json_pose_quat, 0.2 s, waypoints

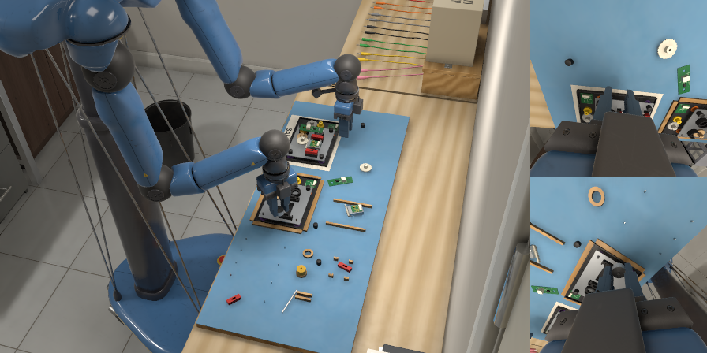R 406 -100 96, 0 -1 -100, -70 -71 0, 23. L 504 263 87, 0 -1 -100, -7 -100 1, 25. Base. Camera 821 -1246 1400, -26 67 -70, 95 30 -7
{"right": {"position": [0.406, -0.100, 0.096], "rotation": [0.003, 0.925, -0.379, 0.002], "gripper": 0.023}, "left": {"position": [0.504, 0.263, 0.087], "rotation": [0.003, 0.999, -0.034, -0.002], "gripper": 0.025}, "base": [0.000, 0.000, 0.000]}

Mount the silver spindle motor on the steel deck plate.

{"right": {"position": [0.411, -0.039, 0.095], "rotation": [-0.001, 0.901, -0.433, -0.002], "gripper": 0.017}, "left": {"position": [0.521, 0.323, 0.084], "rotation": [-0.001, 0.997, -0.073, 0.001]}}
